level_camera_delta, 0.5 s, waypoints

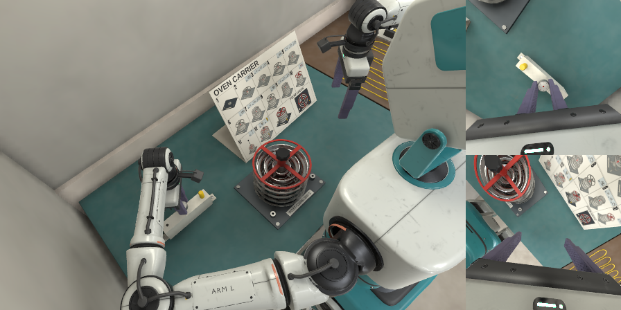R 265 633 603, 0 100 0, 5 0 100, 116. L -221 798 350, 0 100 0, 5 0 -100, 28. Base. Camera 895, -7 83 55, 100 8 0

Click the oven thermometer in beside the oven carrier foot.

R500500500 L591463498501471499472 B500500500
